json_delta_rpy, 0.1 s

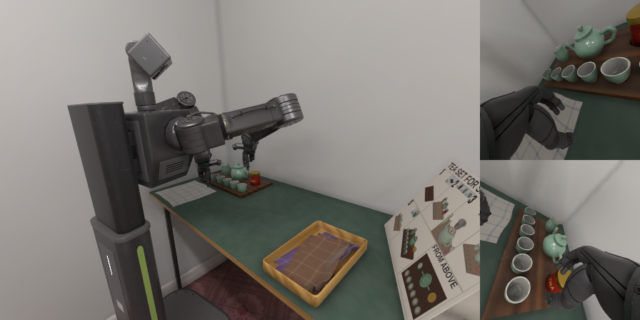R 508 -74 142, 1 1 -100, 71 70 1, 40, tips 12 13 104, 20 66 105, 5 66 105, -9 34 55, -18 33 50. L 367 76 74, 1 1 -100, -71 -71 -1, 40, tips 12 -13 104, 20 -66 105, 5 -66 106, -8 -34 55, -18 -33 50. Base. Camera -363 -726 483, 75 60 -27, 61 -79 -6

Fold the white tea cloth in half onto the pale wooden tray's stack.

{"right": {"position": {"x": -0.3, "y": 0.1, "z": 0.2}}, "left": {"position": {"x": -0.5, "y": 0.1, "z": 0.2}}, "base": {"forward": -2.8, "left": -0.4, "turn_left": 3.6}}
